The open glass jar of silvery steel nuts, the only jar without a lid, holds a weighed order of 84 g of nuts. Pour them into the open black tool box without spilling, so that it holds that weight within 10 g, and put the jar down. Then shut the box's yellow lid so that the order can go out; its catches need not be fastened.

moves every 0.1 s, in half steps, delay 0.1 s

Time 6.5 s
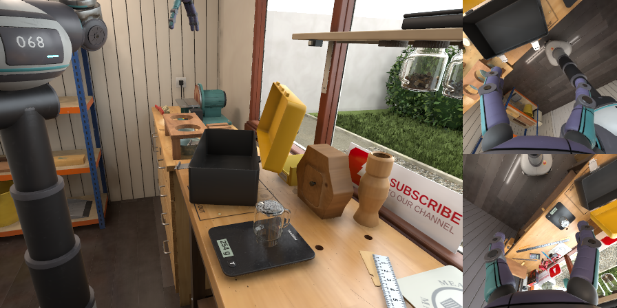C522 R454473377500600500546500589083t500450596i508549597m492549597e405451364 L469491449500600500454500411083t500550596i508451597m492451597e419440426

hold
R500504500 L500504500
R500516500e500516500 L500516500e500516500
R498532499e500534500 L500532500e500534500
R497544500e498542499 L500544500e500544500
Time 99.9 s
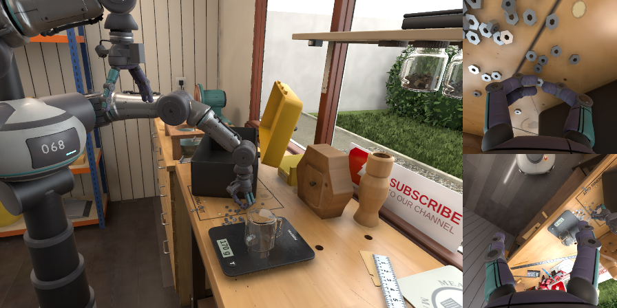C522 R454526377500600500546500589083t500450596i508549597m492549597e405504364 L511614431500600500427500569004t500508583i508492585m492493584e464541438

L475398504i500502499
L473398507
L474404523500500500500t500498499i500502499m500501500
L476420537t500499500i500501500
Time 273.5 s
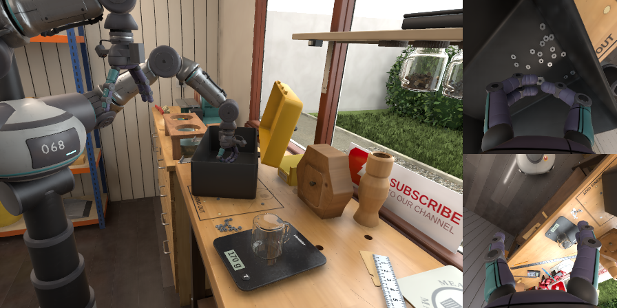C522 R454526377500600500546500589083t500450596i508549597m492549597e405504364 L500590458500600500426500433003t500507584i508492585m492493585e455514457

hold
Li500505497
Lt500498499
Li500506497
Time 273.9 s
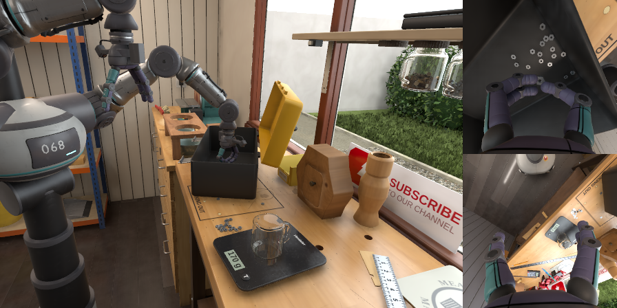C522 R454526377500600500546500589083t500450596i508549597m492549597e405504364 L500590457500600500426500433003t500507583i508492585m492493585e455514457

Lt500501499i500503497m500497500
L498498499t500505499i500500497m500495500
L498490499500498500500t500505499i500498497
L500474500500490500500t500504500
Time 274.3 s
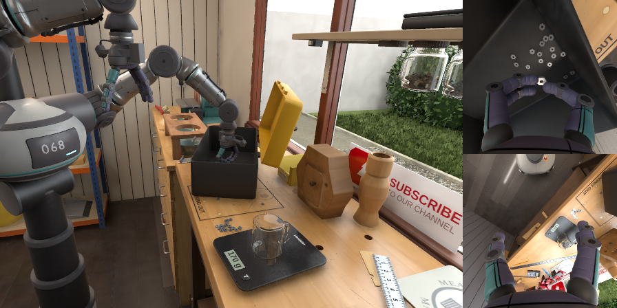C522 R454526377500600500546500589083t500450596i508549597m492549597e405504364 L500589457500600500426500432007t500510583i508493583m492491585e455514457

L501462488500478500500i500496501
L503454458500454500500t500501501i500497502
L505458427500434500500
L509476408500426500500
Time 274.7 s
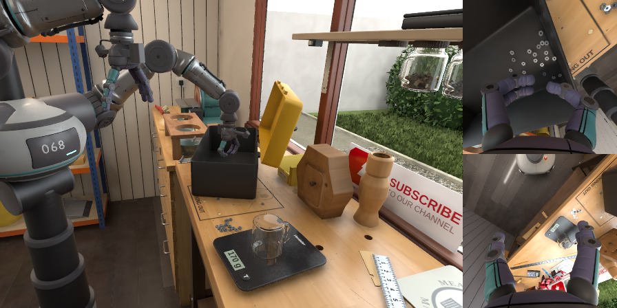C522 R454526377500600500546500589083t500450596i508549597m492549597e405504364 L500581451500600500446500416013t500513583i508489584m492489585e453510453

L510492399500424500500
L510500397500424500500
L507508400500424500500
L508528410498428499500
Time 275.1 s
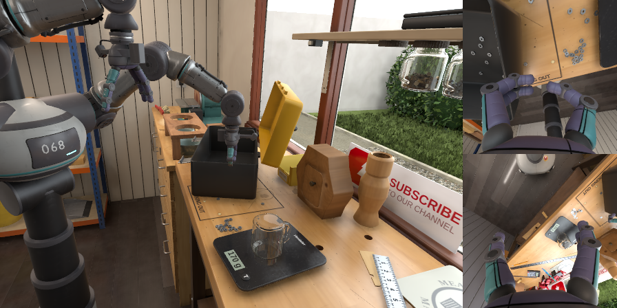C522 R454526377500600500546500589083t500450596i508549597m492549597e405504364 L502579432500600501493501400013t500513584i508489584m492489585e452512435

L506550426498438499500
L504576456500458500500
L503592482500478500500
L501598496500488500500
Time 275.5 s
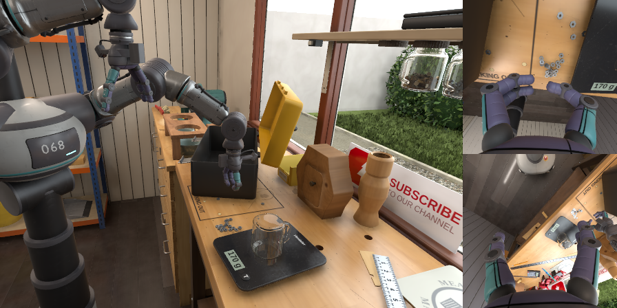C522 R454526377500600500546500589083t500450596i508549597m492549597e405504364 L504593416500600501538501407013t500513584i508489584m492489585e454522423

L499590502500490500500
L499568502
L500544500498496499500
L499522502
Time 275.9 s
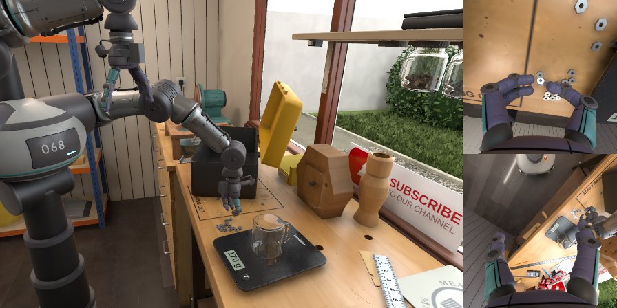C522 R454526377500600500546500589083t500450596i508549597m492549597e405504364 L504610416500600500543500410013t500513584i508489584m492489585e458534422

hold
hold
L500508500500498500500
L500518500500494500500
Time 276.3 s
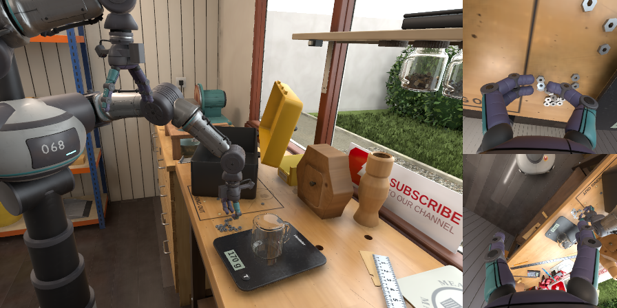C522 R454526377500600500546500589083t500450596i508549597m492549597e405504364 L504612416500600500544500410013t500513584i508489584m492489585e459536422

L500516500
L500512500
hold
hold
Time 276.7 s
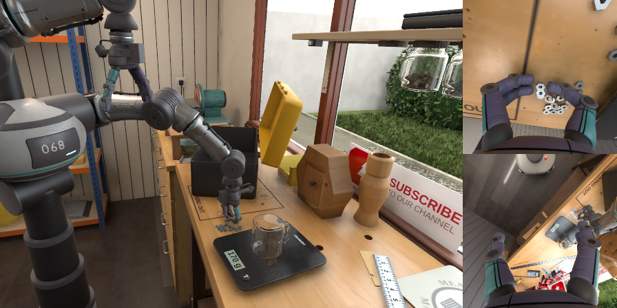C522 R454526377500600500546500589083t500450596i508549597m492549597e405504364 L504615416500600500546500411013t500513584i508489584m492489585e459539422

Lt500497500i500501500m500502500
Lt500494500i500504500m500505500
hold
Lt500499500i500501500m500501500
Lt500499499i500501500m500501499
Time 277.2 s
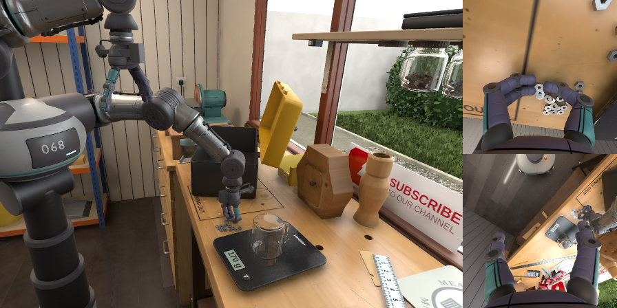C522 R454526377500600500546500589083t500450596i508549597m492549597e405504364 L504615416500600500546500411006t500509584i508491584m492492585e459539422

hold
hold
Lt500500501m500501500
Lt500499500i500501500
